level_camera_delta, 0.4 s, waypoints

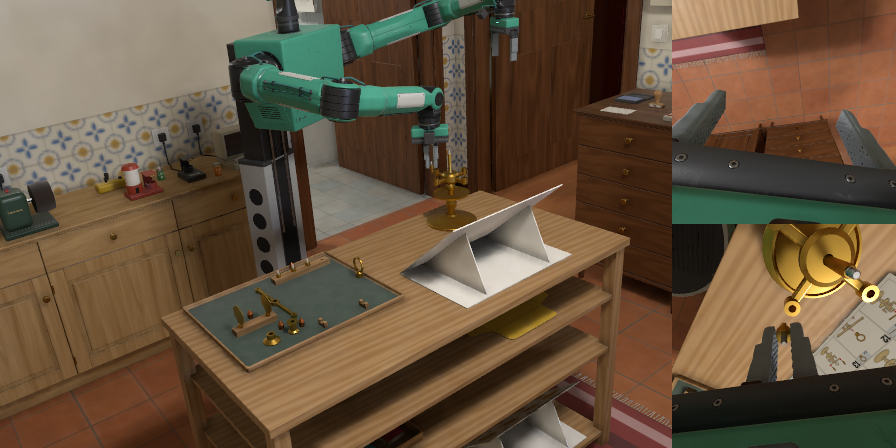R 231 680 1966, 1 100 0, 98 -1 -18, 14. L 522 418 2249, 0 100 0, -28 0 96, 110. Base. Camera 902, -4 40 92, 99 10 0

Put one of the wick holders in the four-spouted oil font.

R507507503500500500487 B500500500
